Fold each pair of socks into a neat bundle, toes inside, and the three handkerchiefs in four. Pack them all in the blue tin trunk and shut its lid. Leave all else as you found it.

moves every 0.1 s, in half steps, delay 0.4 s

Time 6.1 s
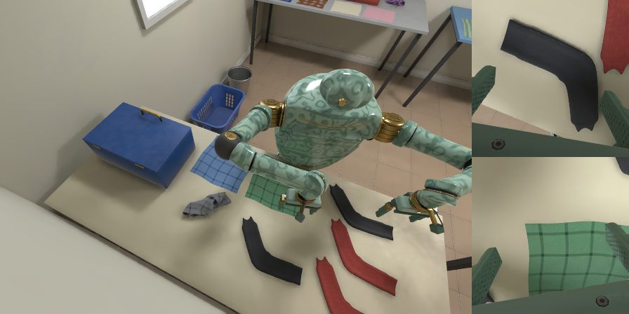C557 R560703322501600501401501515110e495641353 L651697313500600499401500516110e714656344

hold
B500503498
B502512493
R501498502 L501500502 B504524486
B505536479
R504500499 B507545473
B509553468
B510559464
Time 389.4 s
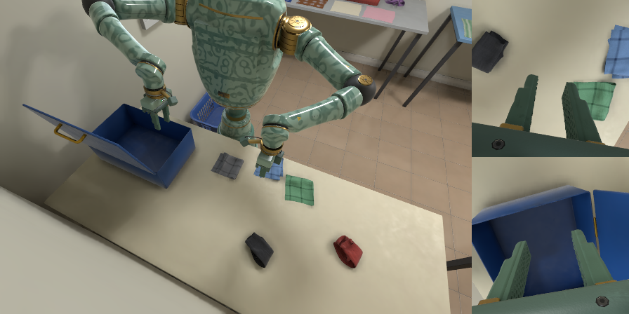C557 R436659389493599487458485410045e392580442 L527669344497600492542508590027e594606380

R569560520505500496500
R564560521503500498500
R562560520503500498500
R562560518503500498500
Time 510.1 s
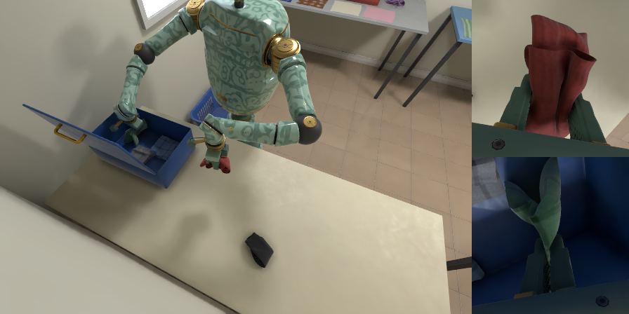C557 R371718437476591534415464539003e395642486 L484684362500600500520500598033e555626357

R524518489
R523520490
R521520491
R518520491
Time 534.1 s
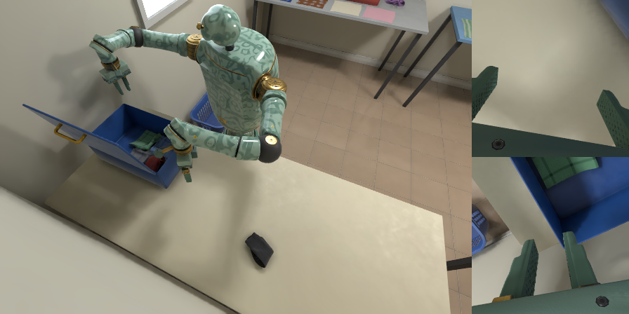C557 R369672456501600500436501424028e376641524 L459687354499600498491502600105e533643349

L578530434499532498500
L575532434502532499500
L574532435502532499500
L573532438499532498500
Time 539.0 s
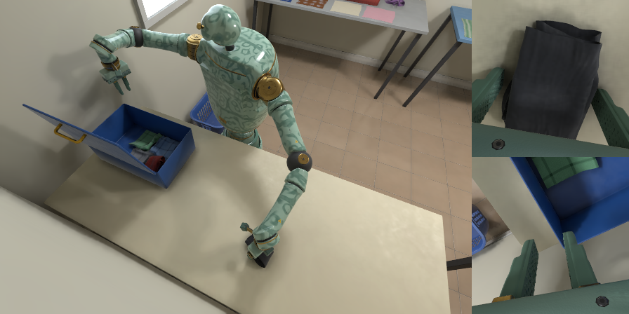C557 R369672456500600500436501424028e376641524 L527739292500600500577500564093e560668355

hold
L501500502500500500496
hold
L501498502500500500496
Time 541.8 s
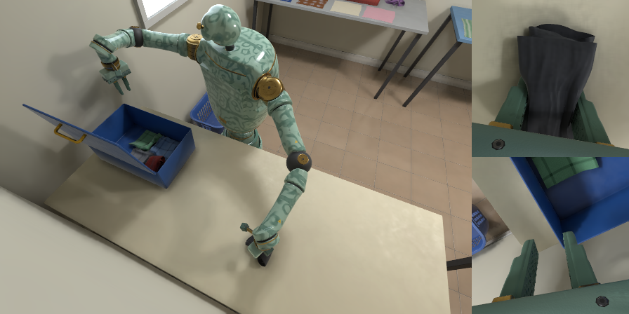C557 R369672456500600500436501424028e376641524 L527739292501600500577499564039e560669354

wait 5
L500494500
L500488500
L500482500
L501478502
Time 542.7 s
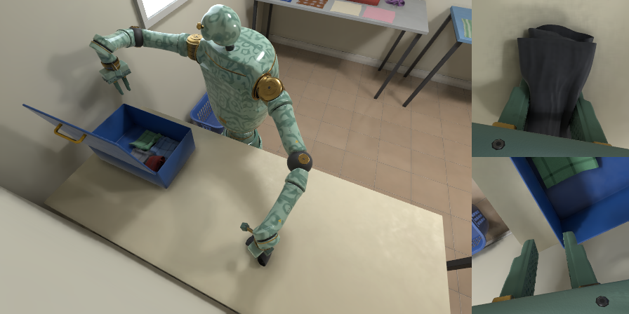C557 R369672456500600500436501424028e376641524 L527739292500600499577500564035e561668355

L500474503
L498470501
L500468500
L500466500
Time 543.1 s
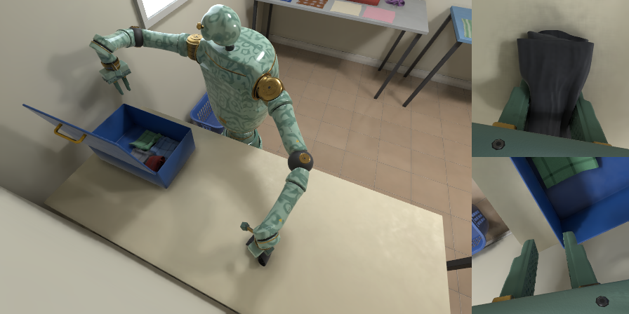C557 R369672456500600500436501424028e376641524 L527736292500600499577500564035e561668355

L501472502
L501480502
hold
hold
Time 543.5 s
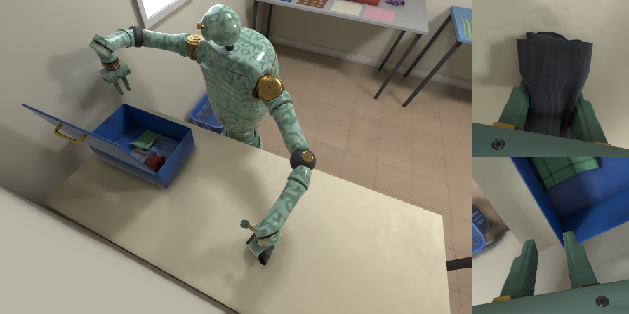C557 R369672456500600500436501424028e376641524 L527730292500600499577500564035e563665354

hold
L500498500
hold
hold
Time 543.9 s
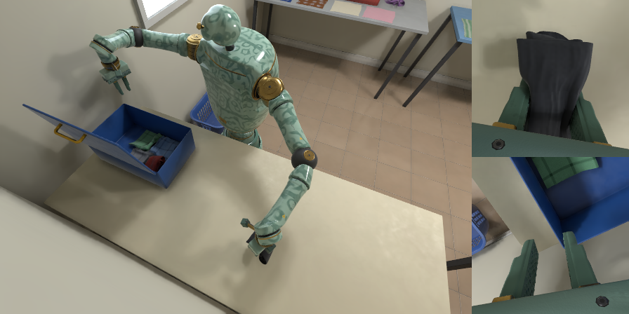C557 R369672456500600500436501424028e376641524 L527727292500600499577500564035e564664354

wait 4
L495486509500496500500
L487470515500494500500
L478454524500490500500
L469446532503488500500
L466444534503486500500
L464446538500486500500
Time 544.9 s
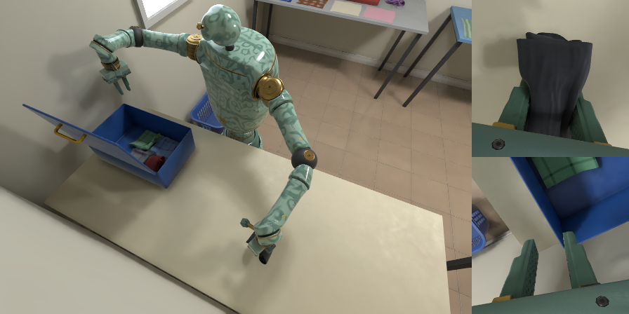C557 R369672456500600500436501424028e376641524 L526725293500600499576500565035e565663355

L461448541500486500500
L459452542502486499500
L455456543502484499500
L452460545500482500500
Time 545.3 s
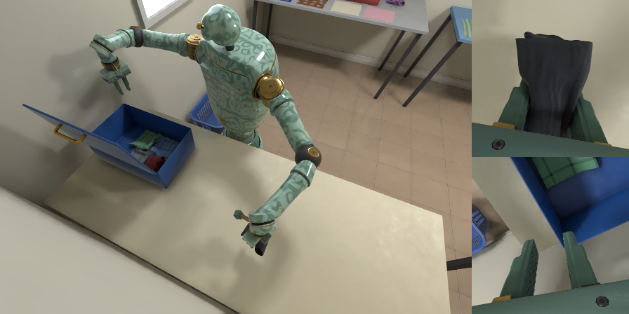C557 R369672456500600500435501424028e376641524 L521715299500600500570500571035e566660355

L450462549498478501500
L447462552498472501500
L442464556500470500500e477482490
L436464558500470500500e470478488
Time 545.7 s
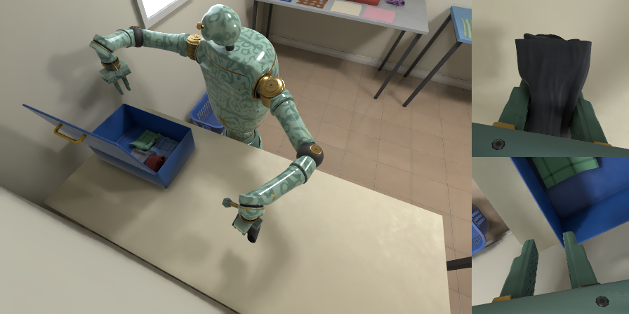C557 R369672456500600500436501424028e376641524 L512706308501600499562500578035e567657354

L433464560498472501500
L431466564497472500500
L429468565497470500500
L429470565500470500500
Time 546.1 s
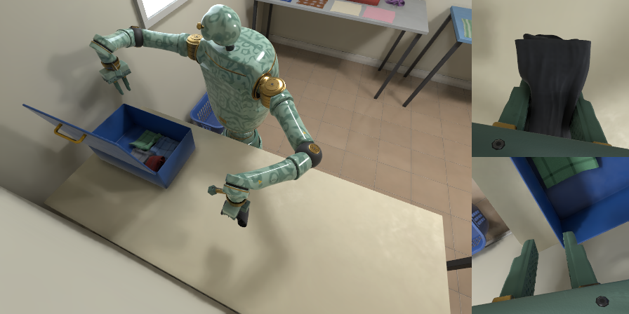C557 R369672456500600500435501424028e376641524 L499697320500600498544502590035e562652352

L429474565500470500500
L430476563497470500500
L430480563497470500500
L431482561498470501500
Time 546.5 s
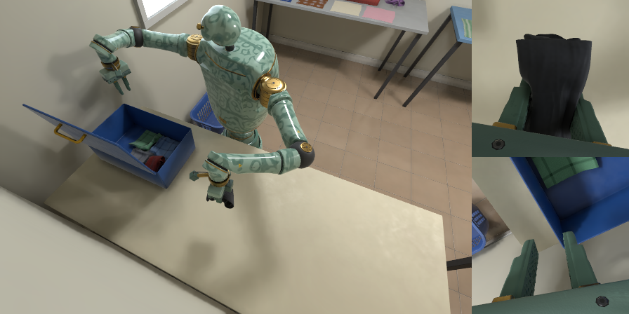C557 R369672456500600500436501424028e376641524 L484690333501600495524504597035e552648350

L433486557498472501500
L435490553497472500500
L437494552494468499500
L440494550493466501500
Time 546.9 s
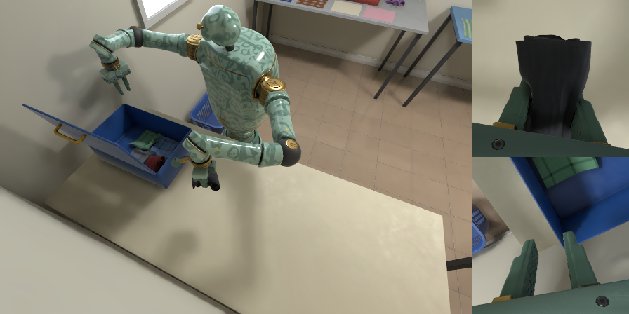C557 R369672456500600500436501424028e376641524 L470686347502600494503506600035e537642349

L440494550493466501500
L441496548492468499500
L441498548492468499500e428480528
L441496548492468499500e427480534
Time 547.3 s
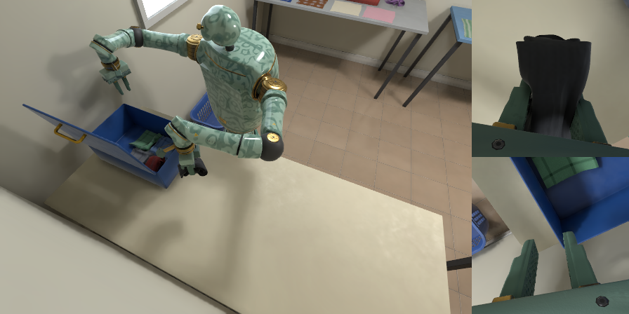C557 R369672456500600500436501424028e376641524 L457684356504600492484509598035e526637350

L443496544492466499500e428482538
L446496542492466499500e434480542
L448498538493468501500e438480544
L451498535492468499500e444482546
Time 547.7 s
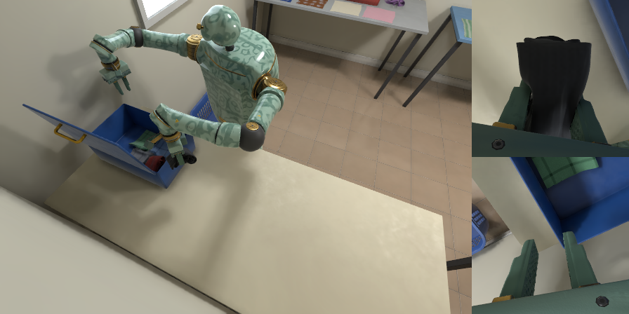C557 R369672456500600500436501424028e376641524 L445683367507599487460515591035e510632356

L455500530492470499500
L458504528492474499500
L461520525492478499500
L459534522492480499500
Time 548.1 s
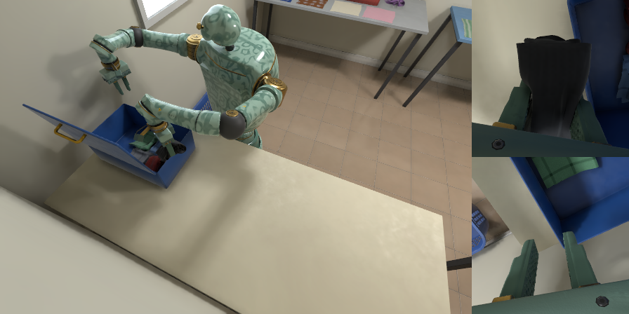C557 R369672456500600500436501424028e376641524 L433683376512598484440520577035e496627365

L460546521492482499500
L465554520490482497500
L472556517490482497500
L479556512492484499500
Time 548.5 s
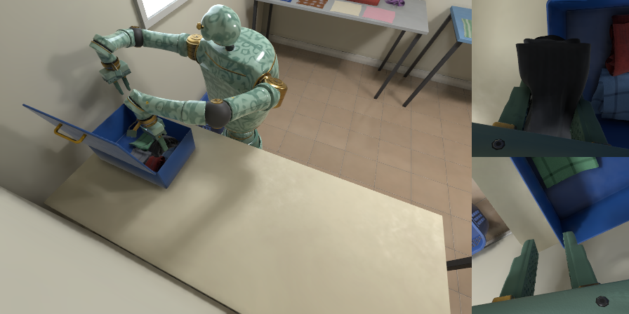C557 R369672456500600500436501424028e376641524 L424685381517597480426526562035e484626375

L489552506493488498500
L497548502496492498500
L500542500497494500500
L501540502
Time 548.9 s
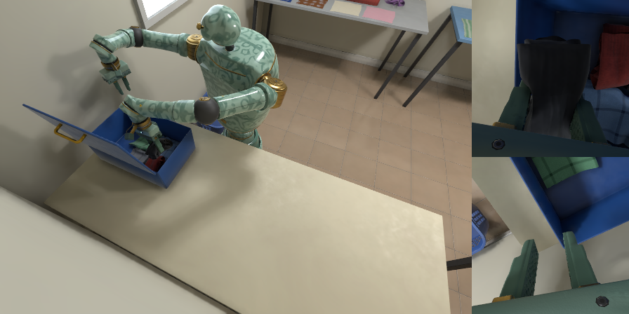C557 R369672456500600500436501424028e376641524 L416696386522595477419531549035e474634385

L503542500
L502542499499500498500
L502540499499498498500
L501538502
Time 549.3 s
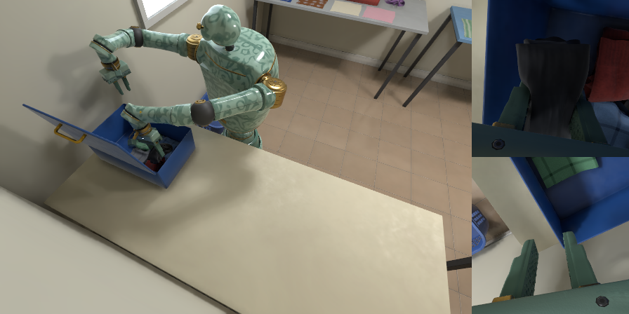C557 R369672456500600500436501424028e376641524 L414707386525594475416534542035e470642389

L501538502497498500500
L502538499
L500530500
L500518500
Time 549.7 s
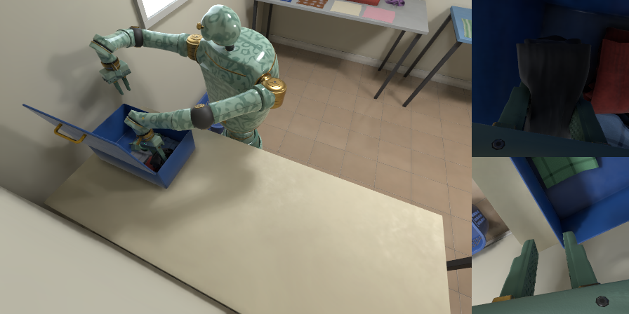C557 R369672456500600500436501424028e376641524 L415715386526593475416535541035e470647390

L500508500500500500500
hold
hold
hold
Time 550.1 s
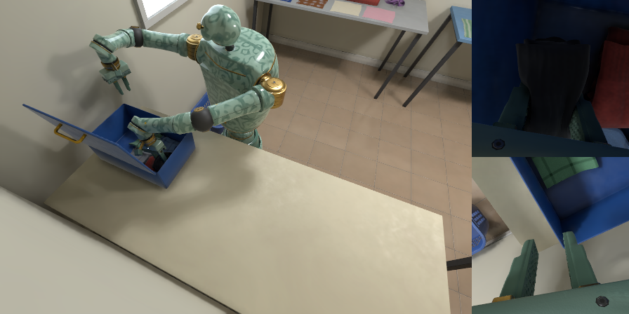C557 R369672456500600500435501424028e376641524 L415723386527593474416536540035e469652392

hold
hold
hold
hold
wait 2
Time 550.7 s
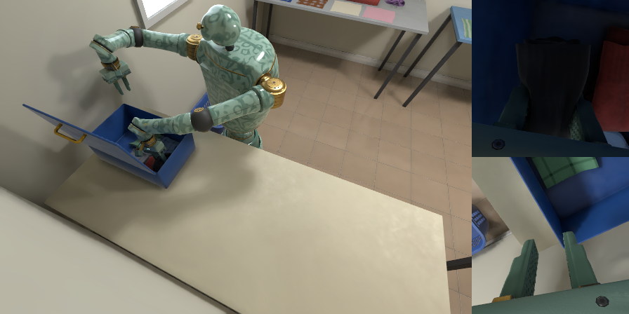C557 R369672456500600500436501424028e376641524 L414724386527593474416536540035e469653393

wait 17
L503504500
L503508500
L503514498
L503516498
L504518499
L504518499
L503518498
L503518498
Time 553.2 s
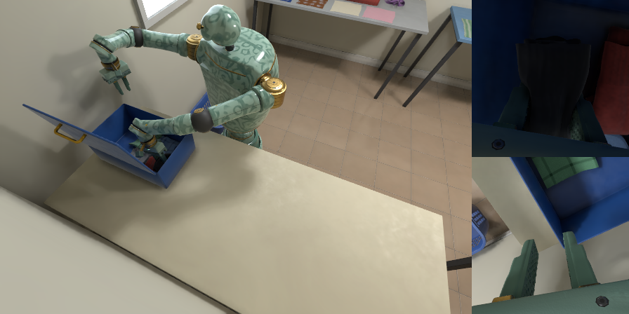C557 R369672456500600500436501424028e376641524 L415726385527593474416536540035e469655393

L503518498
L503516498
L503512498
L504510499
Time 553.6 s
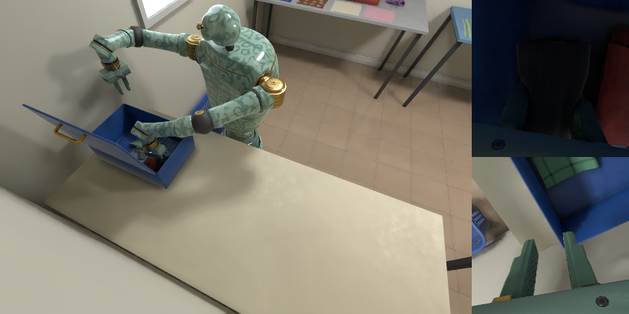C557 R369672456500600500436501424028e376641524 L415730385527593474416536540035e469657393

hold
hold
L500498500
hold
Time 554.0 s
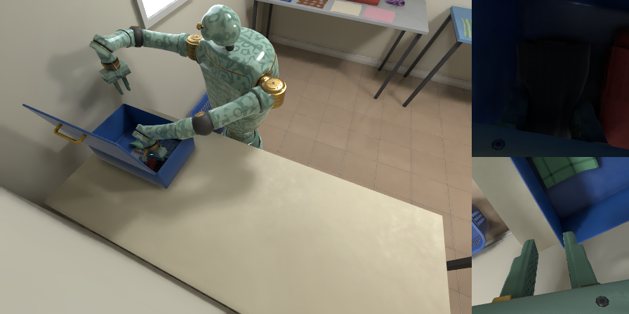C557 R369672456500600500436501424028e376641524 L416734384527593474416536540035e469659393

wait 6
L500498500500500500523
L500496500
L501496502
L501494502
hold
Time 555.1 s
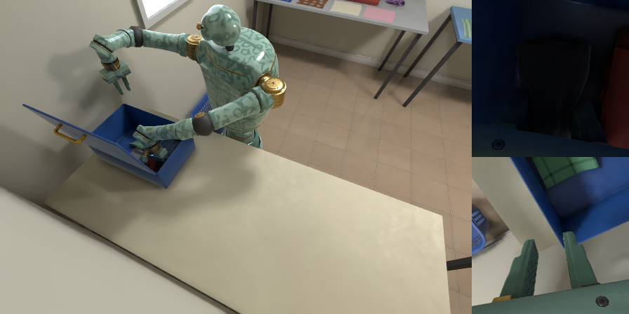C557 R369672456500600500436501424028e376641524 L416734384527593474416536540035e469659393

hold
hold
hold
L500494500
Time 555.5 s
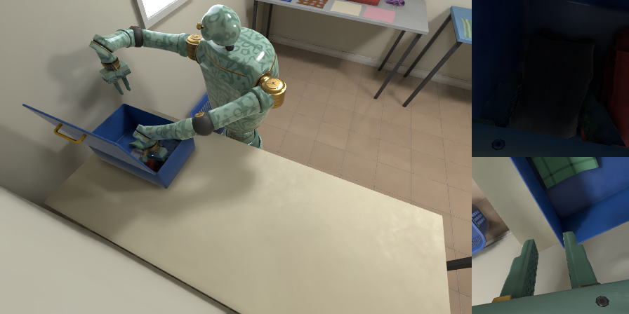C557 R369672456500600500436501424028e376641524 L416734384527593474416536540058e469659393

L501488502
L500482503
L498476504
L498470504
L498468504
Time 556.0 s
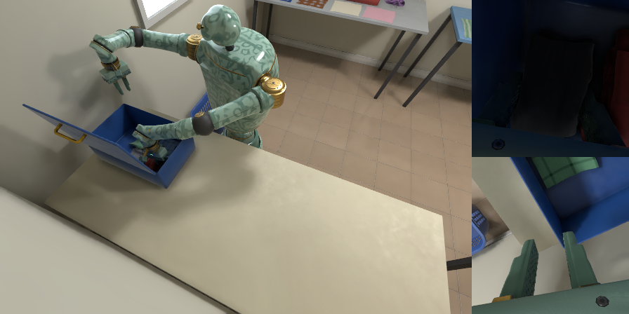C557 R369672456500600500436501424028e376641524 L416732384527593474416536540058e469658393

L497464505501498502500
L495460506502498503500
L496456508502500503500
L497454510502500503500
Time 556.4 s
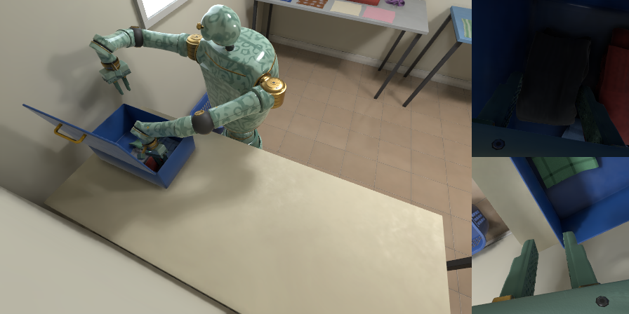C557 R369672456500600500436501424028e376641524 L416727385527593474416536540058e469655392

L499452511505500503500
L499452511505500503500
L501452512504502505500
L507452512505502506500e514456482
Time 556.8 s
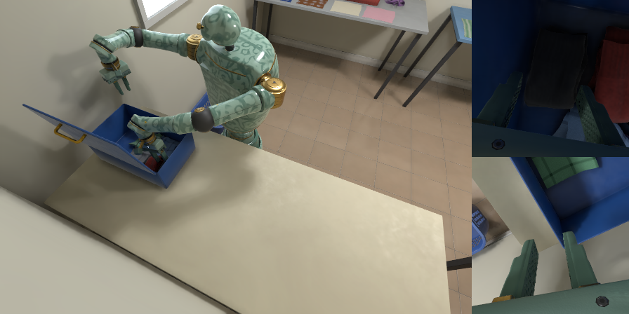C557 R369672456501600500436501424028e376641524 L414718387525594476414533540058e470649390

L514450515508504507500
L518450514508504507500
L517460512505504503500
L512472509504502502500
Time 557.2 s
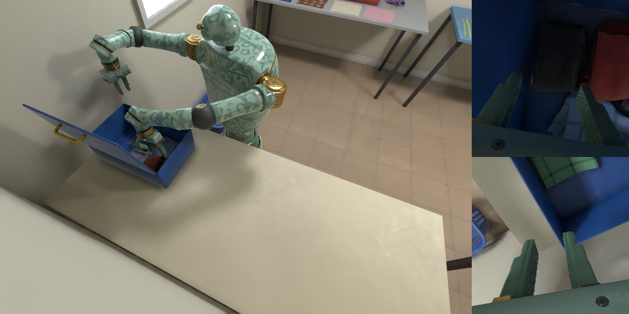C557 R369672456501600500436501424028e376641524 L415708389521595479414528542058e472641386

L508486507
hold
hold
hold
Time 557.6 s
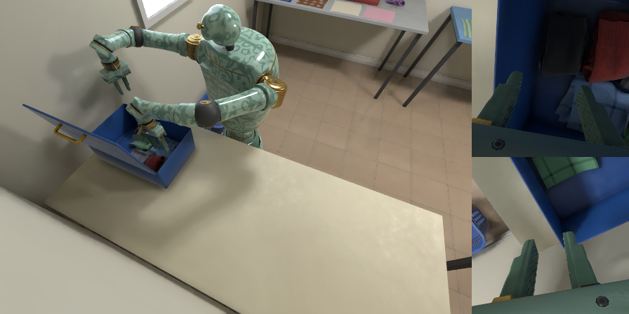C557 R369672456501600500436501424028e376641524 L418700392517597482414524545058e476635382

L507486499501506502500
L516470498505510503500
L528454496508514504500
L535450496508518504500
L540452496509520505500
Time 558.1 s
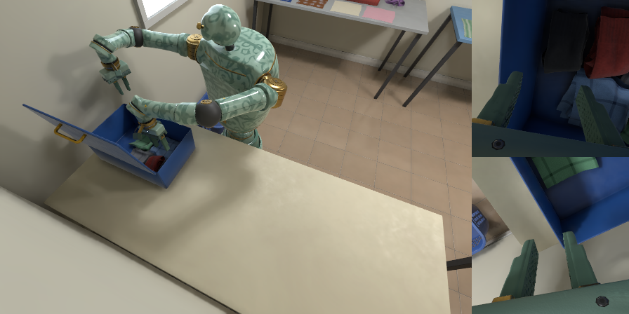C557 R369672456500600500436501424028e376641524 L418699392517597483414523546058e477633381

L543460497511520504500
L548470493510522503500
L551480491508524501500
L553486487508526501500
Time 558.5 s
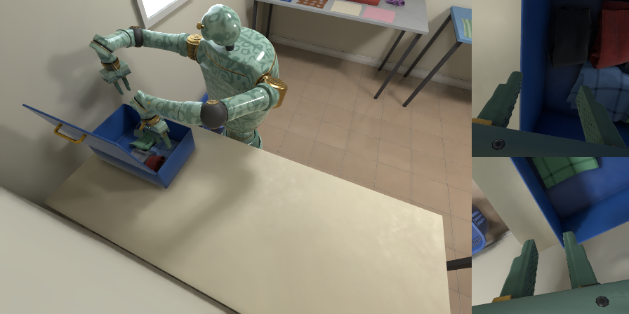C557 R369672456501600500436501424028e376641524 L423691391513598486418518555058e483628375

L555488480507530502500
L559490474506530501500
L561492470507530499500
L564494468507530499500
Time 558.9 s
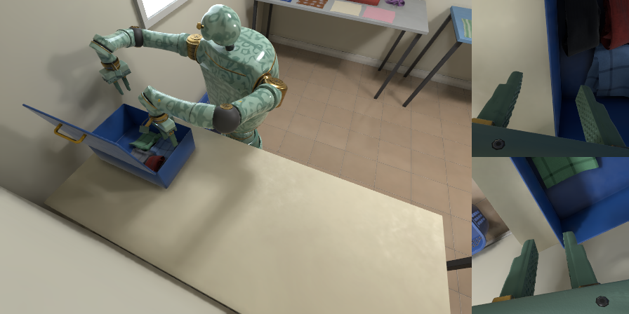C557 R369672456501600500436501424028e376641524 L433685390508599491428512568058e494625367

L565494467507530499500e571522467
L565494467506530501500e573526471
L565496467506528501500
L565500467504528502500
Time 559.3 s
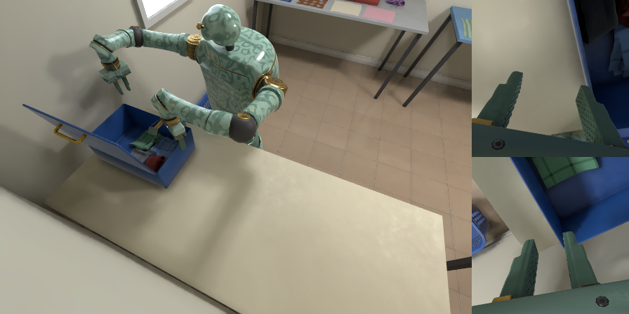C557 R369672456501600500436501424028e376641524 L445682385505600494445508583058e507627358

L568502467503528500500
L567504466503526500500
L569506464501526502500
L570508463500526500500
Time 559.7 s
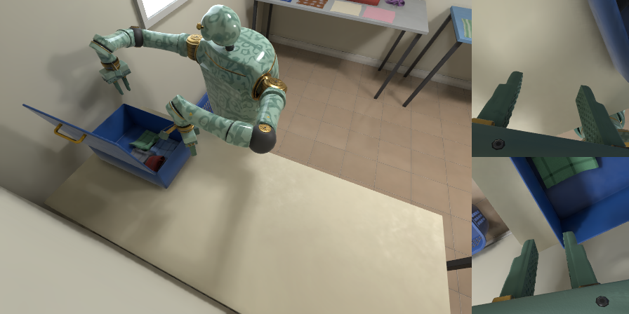C557 R369672456501600500436501424028e376641524 L460682377503600498466503594058e527633351

L570512463500526500500
L572512462501526502500
L570514463501524502500
L557512469500520500500
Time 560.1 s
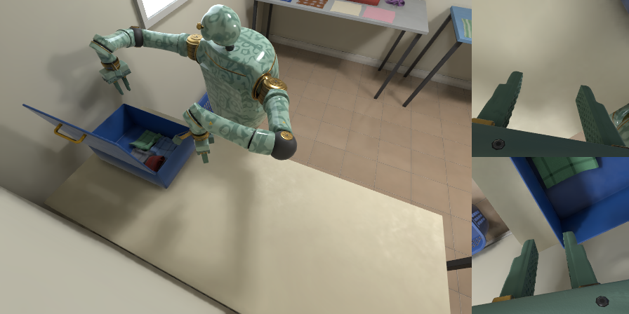C557 R369672456501600500436501424028e376641524 L472682370501600499483501599058e540636349

L540510479500514500500
L520504490
hold
hold
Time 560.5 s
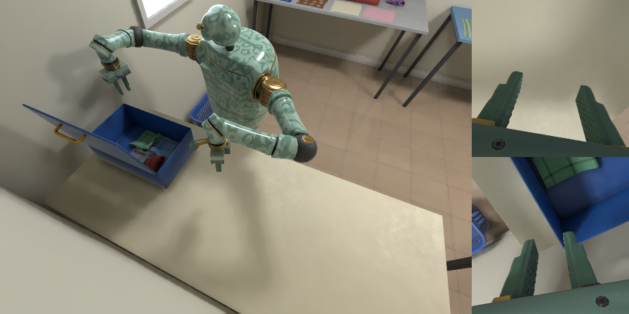C557 R369672456501600500436501424028e376641524 L487685362500600500502500600058e557642351

hold
R501496502 L501496502
R501486502498500501500e504480505 L501488502e498492501
R501474502e508464507 L501476502e500480503
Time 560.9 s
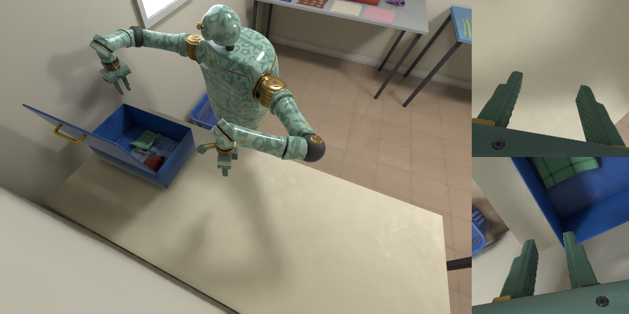C557 R369672456500600500435501424028e376641524 L492687359500600500509500600058e563643353

R502462503e509452505 L501462502e501464507
R502454503e511446504 L502454503e502454509
R501446502e511440501 L501446502e502448509
R500442500e511438501 L501442502e501446507
